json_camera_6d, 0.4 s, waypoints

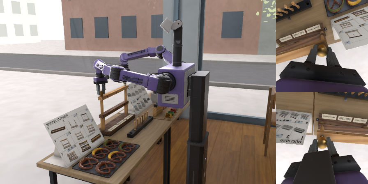R -118 -97 2223, 1 97 24, -13 24 -96, 33. L -281 5 1872, 2 97 24, -80 16 -58, 33. Base. Camera 792, -1 -97 -24
{"right": {"position": [-0.118, -0.097, 2.223], "rotation": [0.992, 0.017, -0.129, -0.129, 0.241, -0.962], "gripper": 0.033}, "left": {"position": [-0.281, 0.005, 1.872], "rotation": [0.599, 0.184, -0.779, -0.801, 0.157, -0.578], "gripper": 0.033}, "base": [0.000, 0.000, 0.000]}

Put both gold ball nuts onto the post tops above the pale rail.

{"right": {"position": [-0.118, -0.084, 2.226], "rotation": [0.992, 0.016, -0.129, -0.129, 0.241, -0.962], "gripper": 0.023}, "left": {"position": [-0.281, 0.005, 1.872], "rotation": [0.599, 0.187, -0.779, -0.801, 0.155, -0.579], "gripper": 0.023}, "base": [0.000, 0.000, 0.000]}
